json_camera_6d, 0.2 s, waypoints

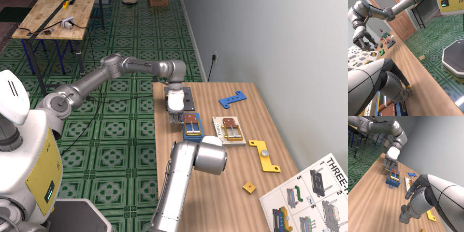R 105 147 924, -2 60 80, 27 -77 58, 8, tips 17 33 123, 18 68 124, 7 47 80, -11 43 71. L -6 28 1170, -2 74 68, -9 -68 73, 1, tips 16 -37 134, 17 -61 135, 7 -48 68, -11 -47 60. Base. Camera 870, 7 -72 -69
{"right": {"position": [0.105, 0.147, 0.924], "rotation": [-0.963, -0.227, 0.142, 0.267, -0.767, 0.583], "gripper": 0.008, "thumb": [0.017, 0.033, 0.123], "index": [0.018, 0.068, 0.124], "middle": [0.007, 0.047, 0.080], "ring": [-0.011, 0.043, 0.071]}, "left": {"position": [-0.006, 0.028, 1.170], "rotation": [-0.996, 0.046, -0.076, -0.087, -0.676, 0.732], "gripper": 0.001, "thumb": [0.016, -0.037, 0.134], "index": [0.017, -0.061, 0.135], "middle": [0.007, -0.048, 0.068], "ring": [-0.011, -0.047, 0.060]}, "base": [0.000, 0.000, 0.000]}

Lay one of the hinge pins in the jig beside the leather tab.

{"right": {"position": [0.105, 0.147, 0.924], "rotation": [-0.963, -0.227, 0.141, 0.267, -0.767, 0.583], "gripper": 0.008, "thumb": [0.017, 0.034, 0.123], "index": [0.018, 0.067, 0.123], "middle": [0.007, 0.047, 0.080], "ring": [-0.011, 0.044, 0.070]}, "left": {"position": [0.005, 0.027, 1.170], "rotation": [-0.996, 0.049, -0.074, -0.087, -0.676, 0.732], "gripper": 0.000, "thumb": [0.017, -0.046, 0.131], "index": [0.019, -0.052, 0.132], "middle": [0.007, -0.048, 0.068], "ring": [-0.011, -0.047, 0.060]}, "base": [0.000, 0.000, 0.000]}
